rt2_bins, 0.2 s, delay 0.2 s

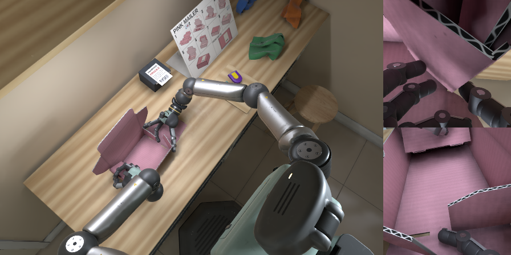R 582 -79 851, -10 91 -41, 99 8 -7, 126, tips 0 -97 132, 23 88 141, 0 101 131, -23 -5 139. L 576 137 900, 77 11 -63, -13 99 1, 24, tips 0 22 145, 23 -31 144, 0 -19 146, -23 18 116. Base. Camera 214 185 1999, 23 -33 -91, -75 -66 5

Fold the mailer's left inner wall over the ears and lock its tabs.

0 128 128 128 128 128 128 0 128 128 128 128 128 128 128 128 128 128 128 128 127 128 121 127 137 127 206 128 128 128 128 128 128 128 128 128 128 128 128 128 128 128
